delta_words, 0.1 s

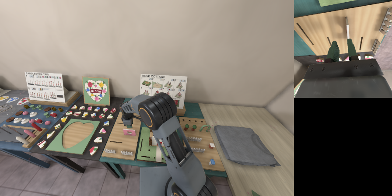R -128 639 424, 1 100 1, -6 1 -100, 26. Base. Camera 766, 0 66 75, 100 0 0

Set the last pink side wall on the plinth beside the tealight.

R left 10 down 12 away 2 cw 3 B500500500
